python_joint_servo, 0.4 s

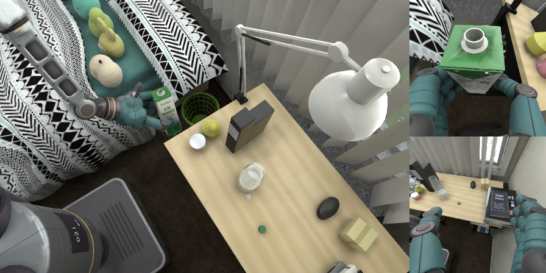R joints 33 -4 -26 128 69 44 -40, 516 -558 1088, 80 17 -57, 21 -98 1, 202, tips 0 -119 232, 37 116 235, 0 116 235, -37 116 235. L joints 39 53 13 130 -21 -44 75, 667 233 699, 72 -24 -65, -2 -94 33, 61, tips 0 44 232, 37 -39 234, 0 -45 234, -37 -47 235. Torso joints 19. Camera 537 -259 1778, 18 28 -94, 84 -55 0
right.servo_j([0.568, -0.062, -0.457, 2.232, 1.210, 0.768, -0.697])
right.gripper.move(0.202)
right.move_thumb(0.000, -0.119, 0.232)
right.move_index(0.037, 0.116, 0.235)
right.move_middle(0.000, 0.116, 0.235)
right.move_ring(-0.037, 0.116, 0.235)
left.servo_j([0.676, 0.919, 0.222, 2.274, -0.366, -0.767, 1.307])
left.gripper.move(0.061)
left.move_thumb(0.000, 0.044, 0.232)
left.move_index(0.037, -0.039, 0.234)
left.move_middle(0.000, -0.045, 0.234)
left.move_ring(-0.037, -0.047, 0.235)
torso.move(0.019)

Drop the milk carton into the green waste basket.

left.servo_j([0.666, 0.940, 0.209, 2.265, -0.360, -0.786, 1.292])
left.gripper.move(0.047)
left.move_thumb(0.000, 0.029, 0.228)
left.move_index(0.037, -0.033, 0.233)
left.move_middle(0.000, -0.035, 0.232)
left.move_ring(-0.037, -0.038, 0.233)
